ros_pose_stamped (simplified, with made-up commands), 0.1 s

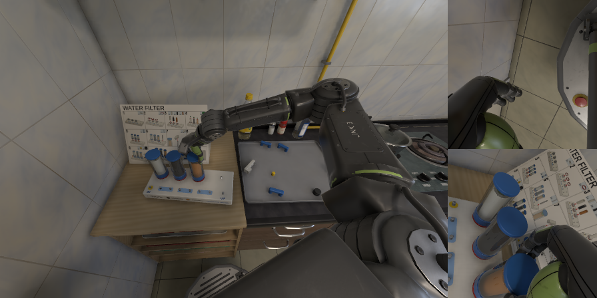R 502 -94 999, -1 -1 -100, 89 45 -1, 50, tips 16 14 124, 24 79 125, 6 79 125, -9 41 58, -21 41 53. L 28 257 487, -76 -24 -61, -38 -59 71, 96, tips 15 12 123, 21 -106 124, 4 -106 125, -13 -107 122, -28 -104 102. Base. Head -25 45. Camera 97 -33 1441, 64 -30 -71, -42 -91 0
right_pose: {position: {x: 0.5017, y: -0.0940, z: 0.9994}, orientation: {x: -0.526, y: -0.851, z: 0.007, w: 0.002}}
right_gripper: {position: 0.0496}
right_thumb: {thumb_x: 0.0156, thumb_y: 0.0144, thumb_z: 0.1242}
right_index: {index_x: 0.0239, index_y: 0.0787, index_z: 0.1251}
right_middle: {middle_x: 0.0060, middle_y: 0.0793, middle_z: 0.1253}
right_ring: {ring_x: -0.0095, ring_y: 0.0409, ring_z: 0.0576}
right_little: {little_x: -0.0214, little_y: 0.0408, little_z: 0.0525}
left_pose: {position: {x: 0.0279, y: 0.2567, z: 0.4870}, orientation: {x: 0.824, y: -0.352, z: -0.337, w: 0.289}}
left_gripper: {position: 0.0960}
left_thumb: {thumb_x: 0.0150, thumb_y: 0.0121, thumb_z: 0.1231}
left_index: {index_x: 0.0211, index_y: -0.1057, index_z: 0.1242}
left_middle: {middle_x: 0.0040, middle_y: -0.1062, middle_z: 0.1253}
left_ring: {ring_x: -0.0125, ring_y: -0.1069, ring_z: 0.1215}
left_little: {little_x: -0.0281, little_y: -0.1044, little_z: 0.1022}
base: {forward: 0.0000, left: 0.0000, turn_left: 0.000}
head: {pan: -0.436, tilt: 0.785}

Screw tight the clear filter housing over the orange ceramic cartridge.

right_pose: {position: {x: 0.5029, y: -0.0949, z: 0.9994}, orientation: {x: -0.687, y: -0.726, z: 0.007, w: -0.001}}
right_gripper: {position: 0.0350}
right_thumb: {thumb_x: 0.0159, thumb_y: 0.0248, thumb_z: 0.1231}
right_index: {index_x: 0.0225, index_y: 0.0708, index_z: 0.1242}
right_middle: {middle_x: 0.0061, middle_y: 0.0730, middle_z: 0.1242}
right_ring: {ring_x: -0.0100, ring_y: 0.0414, ring_z: 0.0569}
right_little: {little_x: -0.0212, little_y: 0.0413, little_z: 0.0515}
left_pose: {position: {x: 0.0279, y: 0.2571, z: 0.4870}, orientation: {x: 0.825, y: -0.352, z: -0.337, w: 0.288}}
base: {forward: -0.0001, left: -0.0001, turn_left: 0.000}
head: {pan: -0.434, tilt: 0.785}
